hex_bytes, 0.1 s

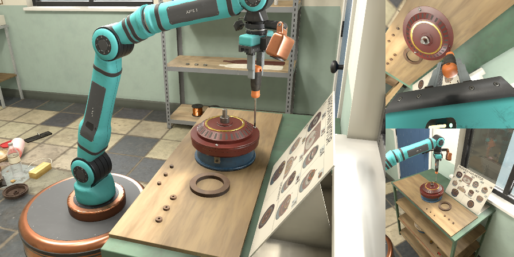R 179 336 1130, 1 100 0, 70 0 71, 31. Base. Camera 620, -1 41 91, 100 4 0

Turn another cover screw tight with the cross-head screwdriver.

8078048018017FBAAFFFF800800800
